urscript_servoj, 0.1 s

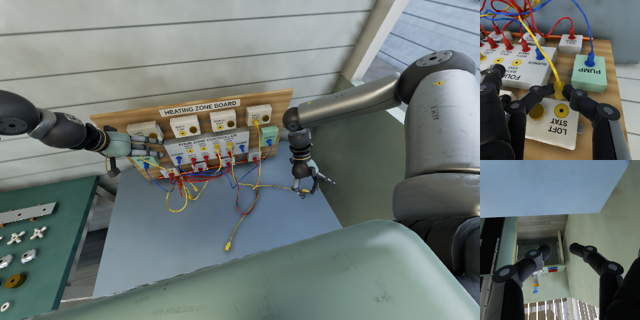R joints 104 44 -136 107 -79 25 -133, 328 -346 187, -57 -14 -81, 13 -99 8, 25, tips 0 -22 145, 23 102 129, 0 21 146, -23 103 129. L joints 124 58 -127 119 -51 -3 54, 566 241 330, 41 -22 -88, 13 97 -18, 6, tips 0 11 144, 23 -78 145, 0 -13 146, -23 -78 145. Torso joints 858. Base. Camera 127 -18 776, 58 -15 -80, -24 -97 0
servoj([1.8204, 0.7613, -2.3749, 1.8696, -1.3832, 0.4305, -2.3133]) # right
rq_move(204) # right
set_thumb([0.000, -0.022, 0.145]) # right
set_index([0.023, 0.102, 0.129]) # right
set_middle([0.000, 0.021, 0.146]) # right
set_ring([-0.023, 0.103, 0.129]) # right
servoj([2.1556, 1.0099, -2.2107, 2.0827, -0.8891, -0.0510, 0.9374]) # left
rq_move(242) # left
set_thumb([0.000, 0.011, 0.144]) # left
set_index([0.023, -0.078, 0.145]) # left
set_middle([0.000, -0.013, 0.146]) # left
set_ring([-0.023, -0.078, 0.145]) # left
set_torso([0.858])
set_base([0.000, 0.000, 0.0000])

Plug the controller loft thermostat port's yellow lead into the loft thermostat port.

rq_move(205) # right
set_thumb([0.000, -0.022, 0.144]) # right
servoj([2.1531, 1.0024, -2.2055, 2.0561, -0.8910, -0.0229, 0.9300]) # left
rq_move(255) # left
set_thumb([0.000, -0.024, 0.118]) # left
set_middle([0.000, 0.040, 0.100]) # left
set_base([0.000, 0.000, -0.0001])
